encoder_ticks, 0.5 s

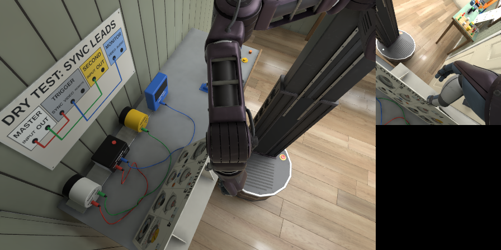R joints 77 61 -88 77 -83 75 113, 482 -360 1152, -7 -41 -91, 16 90 -41, 44, tips 13 11 104, 20 67 105, 5 68 105, -9 33 55, -18 33 50. Torso joints 929. Base. Camera 642 -416 1644, -48 -9 -87, -27 96 5
2926,2740,1050,2919,1109,2898,3339,44,13,11,104,20,67,105,5,68,105,-9,33,55,-18,33,50,929,0,0,2048

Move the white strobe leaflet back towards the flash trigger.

2926,2741,1050,2923,1109,2899,3341,44,13,11,104,20,68,105,5,68,105,-9,34,55,-17,33,50,929,0,0,2047
